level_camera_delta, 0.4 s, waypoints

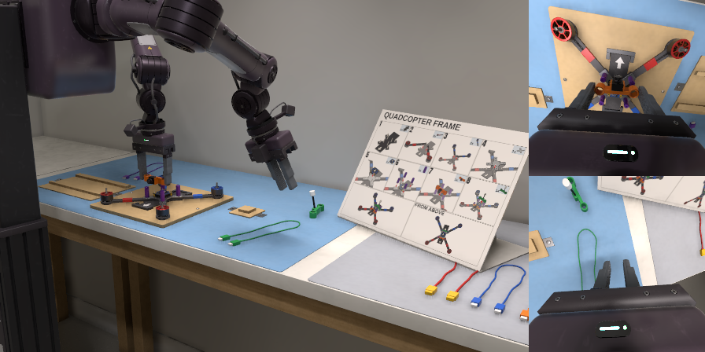R 49 363 1258, 38 92 4, 67 -25 -70, 22. L -296 411 1495, 0 100 1, -84 -1 54, 78. Base. Camera 494, 0 26 96, 100 1 0

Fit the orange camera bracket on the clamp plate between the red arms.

R500500500500500500500 L498508496500506500490 B500500500
